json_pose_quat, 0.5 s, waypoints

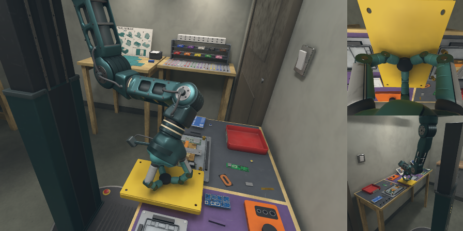R 385 -190 889, 0 0 -100, 47 88 0, 27, tips 0 -22 135, 18 11 135, -20 11 135. Base. Camera 463 -559 1305, -16 86 -48, 98 21 6
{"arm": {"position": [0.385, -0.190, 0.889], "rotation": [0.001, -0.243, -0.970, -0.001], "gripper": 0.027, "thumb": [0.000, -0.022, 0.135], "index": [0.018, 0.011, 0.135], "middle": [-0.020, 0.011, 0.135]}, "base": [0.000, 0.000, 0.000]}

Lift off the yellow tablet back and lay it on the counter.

{"arm": {"position": [0.384, -0.191, 0.870], "rotation": [0.002, -0.247, -0.969, -0.001], "gripper": 0.012, "thumb": [0.000, -0.012, 0.129], "index": [0.003, 0.002, 0.125], "middle": [-0.004, 0.002, 0.125]}, "base": [0.000, 0.000, 0.001]}
